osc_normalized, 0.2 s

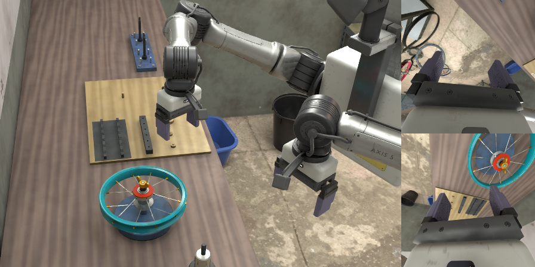R 522 -228 1100, 1 0 -100, 100 1 1, 80. L 500 136 1140, 0 0 -100, 0 -100 0, 94. Base. Camera 1157 561 1830, -54 -60 -60, -77 64 5

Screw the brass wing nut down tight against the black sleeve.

done
